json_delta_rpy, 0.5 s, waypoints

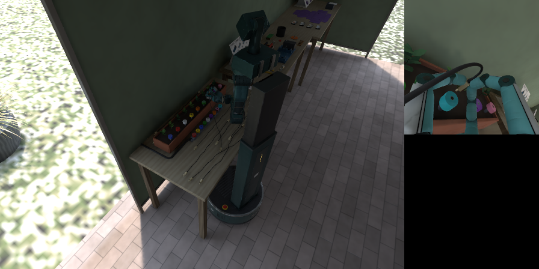R 526 -136 985, 100 -7 0, -7 -96 27, 6, tips 0 -20 138, 5 3 135, -8 4 136. Base. Camera -680 911 2154, 53 -43 -73, -63 -77 -1

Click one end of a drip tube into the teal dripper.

{"arm": {"position": {"x": 0.4, "y": 0.0, "z": -0.3}, "rotation": {"roll": -0.5, "pitch": 0.1, "yaw": -0.2}, "grip": 0.00, "thumb": {"thumb_x": 0.0, "thumb_y": 22.1, "thumb_z": -14.2}, "index": {"index_x": -17.0, "index_y": -10.0, "index_z": -18.2}, "middle": {"middle_x": 18.0, "middle_y": -10.0, "middle_z": -18.1}}}
